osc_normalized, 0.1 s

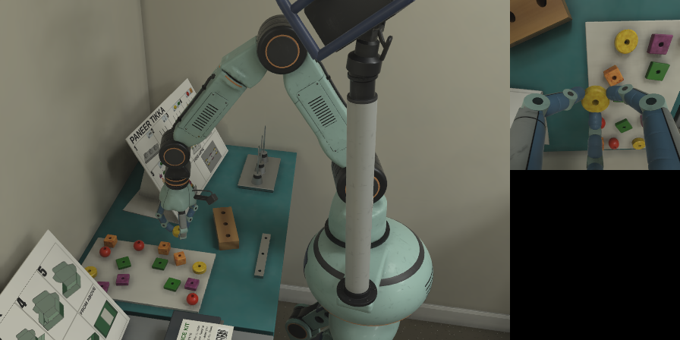R 381 170 96, 1 1 -100, 28 96 1, 31, tips 0 -23 146, 21 12 146, -20 12 146. Base. Camera -152 996 978, 30 -76 -58, -92 -39 4

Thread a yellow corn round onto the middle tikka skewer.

[-0.017, -0.145, 0.041, 0.000, 0.000, 0.000, 0.77, 0.000, 0.000, 0.000, 0.000, 0.000, 0.000, 0.000, 0.000, 0.000, 0.000, 0.000, 0.000]
